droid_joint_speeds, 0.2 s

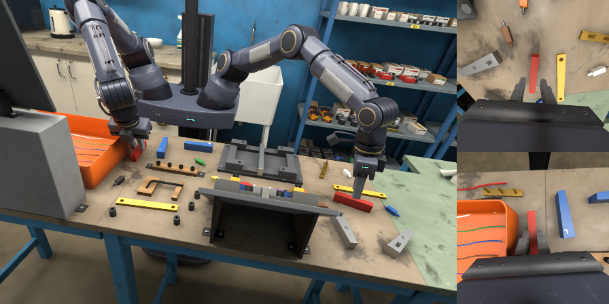R joints -11 58 11 79 -21 75 31, 445 -43 34, -41 -2 -91, -7 100 0, 16. L joints 33 52 -13 45 -10 65 36, 527 623 58, 4 13 -99, -96 30 0, 31. Torso joints 582. Base. Camera 1128 301 487, -85 -6 -52, -13 99 10

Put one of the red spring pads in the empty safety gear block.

[-0.03, -0.11, 0.02, 0.00, 0.04, 0.11, 0.00, 1.00, 0.00, 0.00, 0.00, 0.01, 0.00, 0.00, 0.00, 0.72, 0.000, 0.000, 0.000, 0.00]
